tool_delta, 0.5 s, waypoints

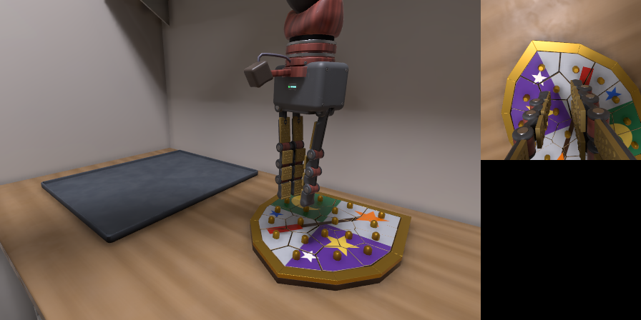R 92 152 351, 1 100 0, -50 0 87, 25. Base. Camera 265, 0 29 96, 100 -1 0

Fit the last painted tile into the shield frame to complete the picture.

R543518447500501500560 B500500500
